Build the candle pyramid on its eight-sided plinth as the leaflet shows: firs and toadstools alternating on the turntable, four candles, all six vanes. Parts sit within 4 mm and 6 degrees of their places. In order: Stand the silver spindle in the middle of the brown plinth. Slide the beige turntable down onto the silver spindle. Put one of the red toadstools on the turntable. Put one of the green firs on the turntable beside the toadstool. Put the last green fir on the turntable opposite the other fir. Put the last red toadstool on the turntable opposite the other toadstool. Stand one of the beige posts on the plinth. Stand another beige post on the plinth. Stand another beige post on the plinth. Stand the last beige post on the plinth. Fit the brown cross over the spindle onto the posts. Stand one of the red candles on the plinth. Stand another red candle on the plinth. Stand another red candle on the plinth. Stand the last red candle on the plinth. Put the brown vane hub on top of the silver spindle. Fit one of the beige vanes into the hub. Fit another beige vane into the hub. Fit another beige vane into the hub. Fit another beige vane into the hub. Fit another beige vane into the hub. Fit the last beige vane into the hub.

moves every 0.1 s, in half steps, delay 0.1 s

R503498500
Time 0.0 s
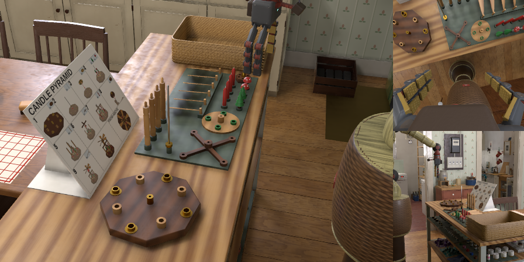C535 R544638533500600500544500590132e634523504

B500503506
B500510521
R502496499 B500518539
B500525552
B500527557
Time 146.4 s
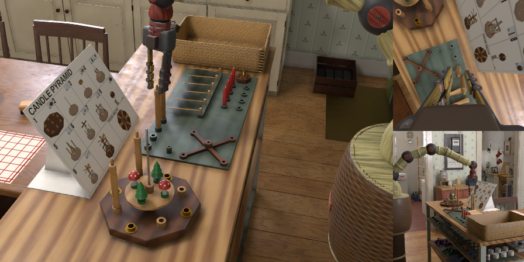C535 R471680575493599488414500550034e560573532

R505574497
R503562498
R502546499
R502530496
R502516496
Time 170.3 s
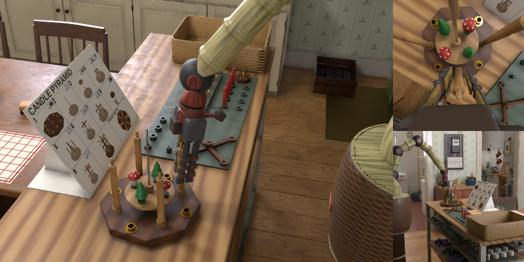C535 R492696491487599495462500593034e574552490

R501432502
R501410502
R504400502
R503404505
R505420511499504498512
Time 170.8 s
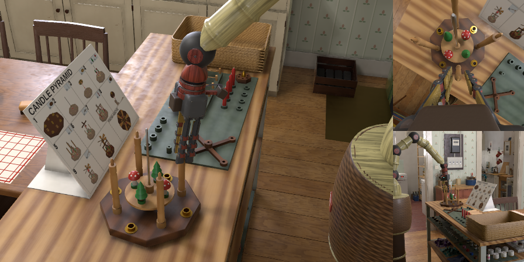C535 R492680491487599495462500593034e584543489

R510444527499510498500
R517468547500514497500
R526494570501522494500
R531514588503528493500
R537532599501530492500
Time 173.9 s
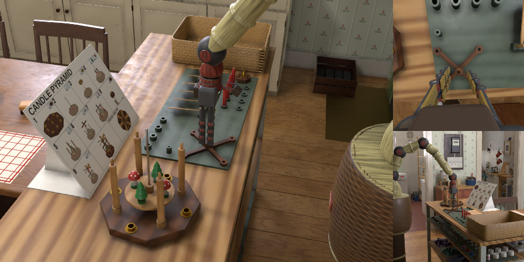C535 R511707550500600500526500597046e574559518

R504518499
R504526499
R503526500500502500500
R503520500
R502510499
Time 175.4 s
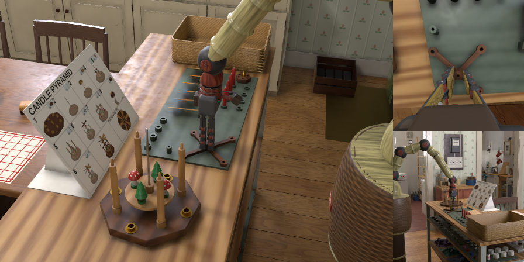C535 R511714550499600500527500596024e571563520

R503496500
hold
hold
hold
R502486499
R502472499
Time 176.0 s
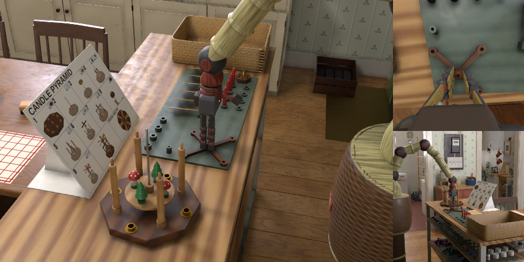C535 R512714550499600500527500596023e571563520

R500446497
R499426496
R493400487
R485386476
R472382461499502498500
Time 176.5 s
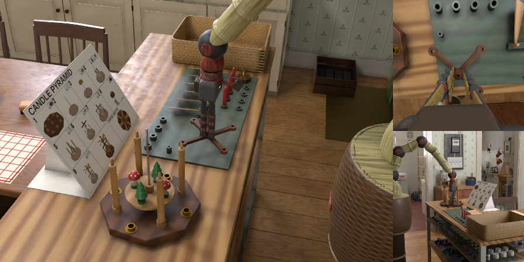C535 R511699549499600500527500596023e578554516

R463386448499504498500
R452398433499504498500
R444408422499504498500
R438420414500506500500
R436428411498506501500
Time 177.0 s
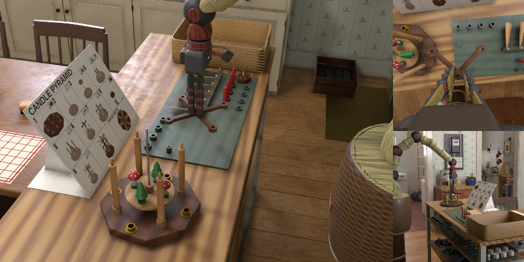C535 R502673536499600500529500596023e583544504

R438432409498506501500
R438430409
R436430411498504501500
R436432411498506501500
R436436411498506501500
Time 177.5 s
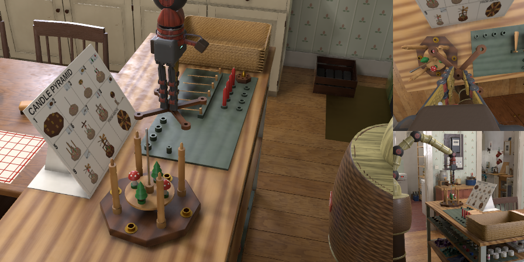C535 R483652509499600501534500594023e580542494

R438444414498506501500
R448466427
R460488440498502501500
R476510463498502501500
R490520483
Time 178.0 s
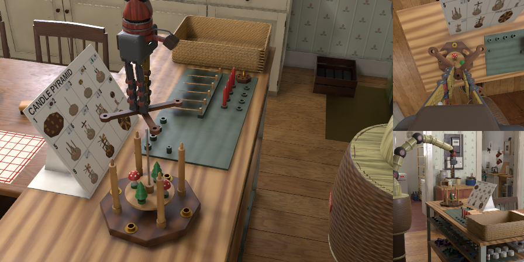C535 R468642488500600500538500592023e571546486

R499520496
R503508500
hold
hold
hold
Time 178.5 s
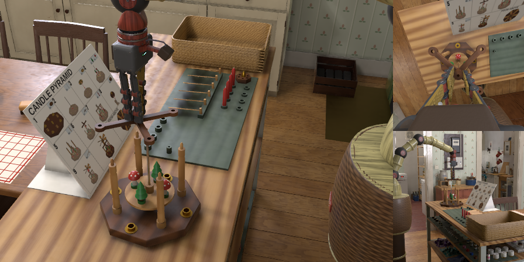C535 R466646485499600500539500592023e569548485

R501498502
hold
hold
hold
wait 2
R504496502
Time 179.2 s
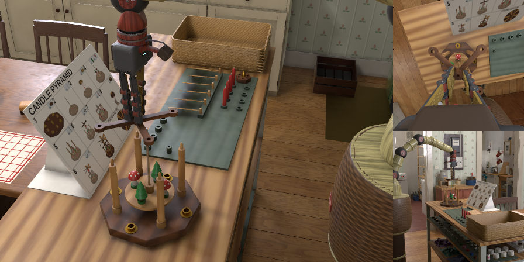C535 R466646485499600500539500592023e568548485

hold
R505496504
R506496505
hold
hold
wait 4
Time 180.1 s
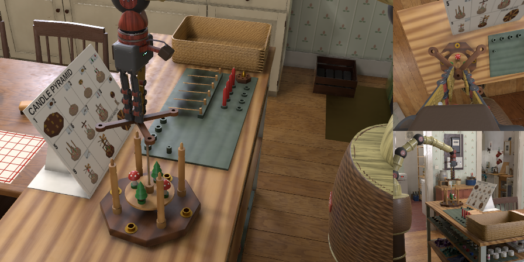C535 R466646485499600500539500592023e569548485

R509496499
R513496493
R517498490499500498500
R519500489499500496500
R513504493
R506506498
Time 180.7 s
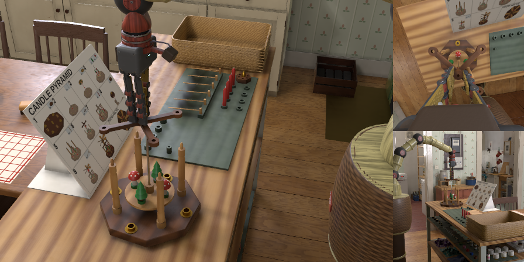C535 R469646483501600500539500592023e570547484

R504506502
R504504502
R504504502
R506506501
R506508501
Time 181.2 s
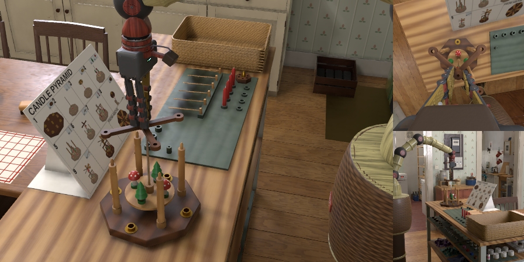C535 R469648483501600500539500592023e569548484

R504510502
hold
hold
R503504500
R504498502
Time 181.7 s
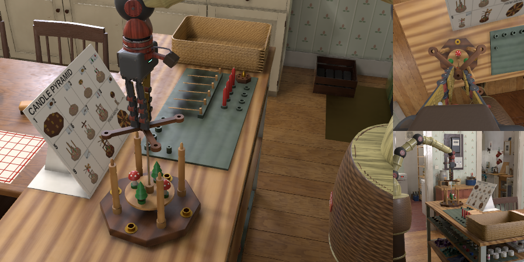C535 R469649483501600500539500592023e569548484

R504490502
R504484502
R506482501
R506486501
hold
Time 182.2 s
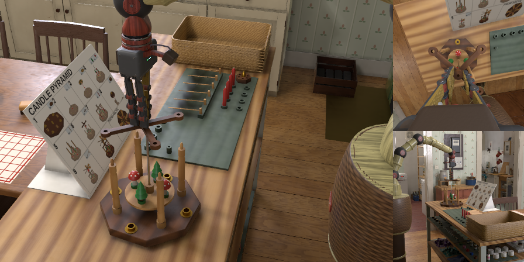C535 R469647483501600500539500592023e570547484

hold
hold
hold
hold
hold
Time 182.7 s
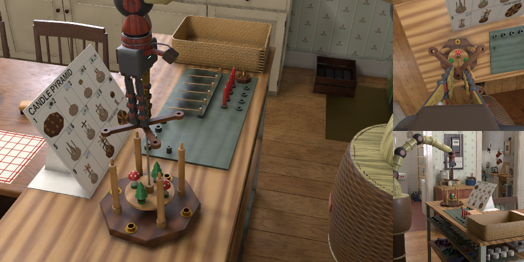C535 R469647483501600500539500592023e570547484

hold
R510498500501500504500
R517500500502500506500
R514500500
R507500500501500502500
R501502502
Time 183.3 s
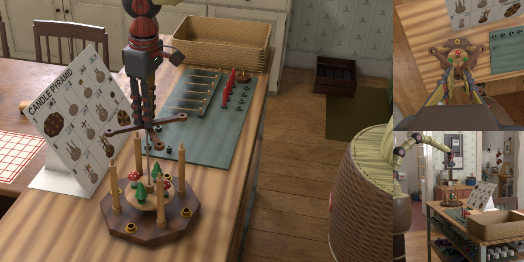C535 R472647482499600501539500592023e573545484

R500504503
R502504503
R504502502
R506504501
R504506502
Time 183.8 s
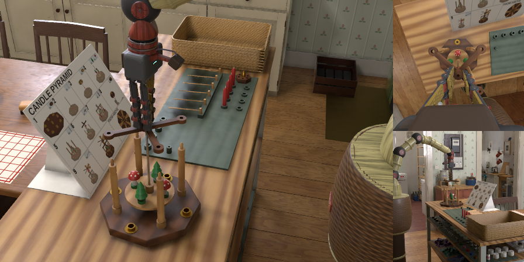C535 R471649483498600501539500592023e572546484

R503504500
hold
hold
R504496502
R504498502
R504506502
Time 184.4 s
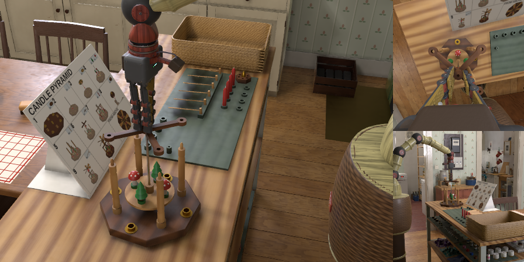C535 R471651482498600501539500592023e572546484

R504518502
R502536503
R502550503
R504552502
R504542502
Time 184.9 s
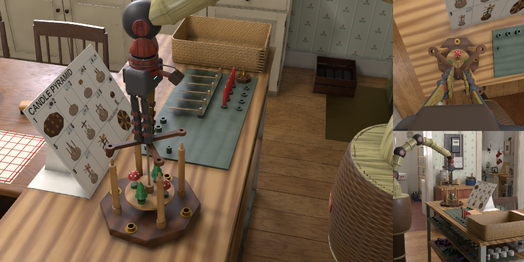C535 R471659483499600501539500592023e570549484

R504528502
R506520501
R503512500
R503510500
hold
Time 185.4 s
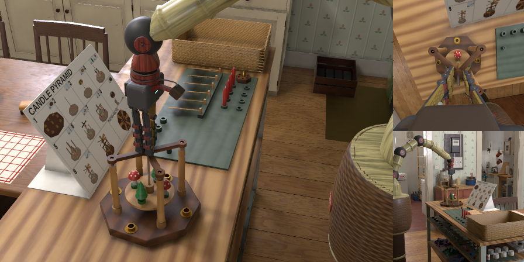C535 R471668483498600501539500592023e567551484

hold
hold
hold
R502500503
R502504503
R503506500
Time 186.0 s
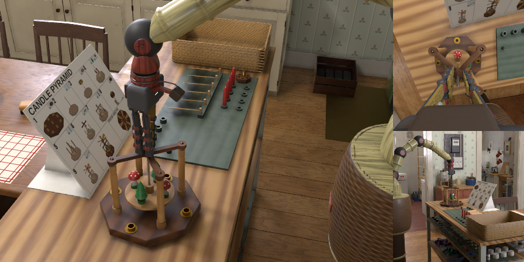C535 R471669483498600501539500592023e567552484

R503506500498500501523
hold
hold
hold
hold
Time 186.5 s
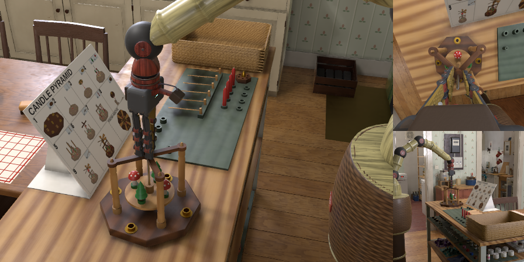C535 R471670483498600500539500592025e566552484

hold
hold
hold
hold
hold
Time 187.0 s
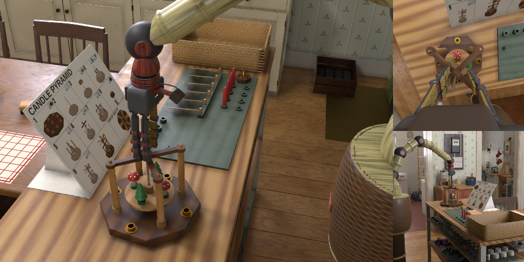C535 R471670483498600500539501592046e566552484

hold
hold
hold
hold
hold
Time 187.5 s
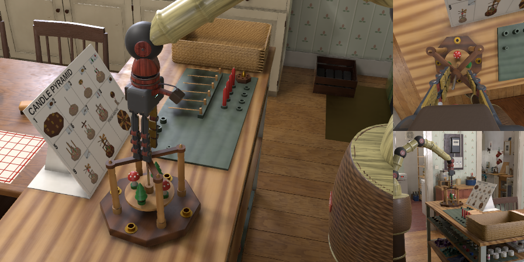C535 R471670483498600500539501592046e566552484

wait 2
R503486500
R503472500
R504448502
R504428502
R502412503
R505412507
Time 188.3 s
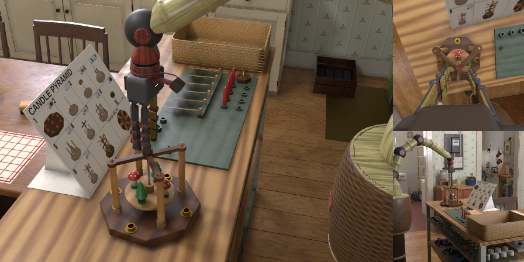C535 R471661483498600500539501592046e570549484

R511428522500504500500
R520448542500506500484
R533476570499510498500
R544494592499514498500
R551516606500516497500
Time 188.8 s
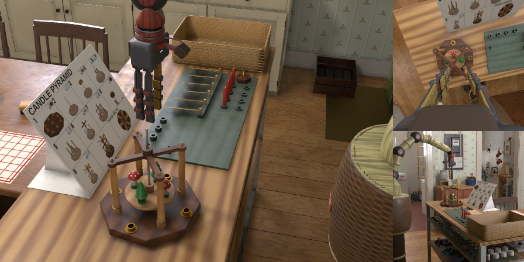C535 R475645491498600500543501590046e577543487

R552526610502516499500
R553534612502516499500
R553532612500516500500
R555534611500516500500
R553534612503516500500
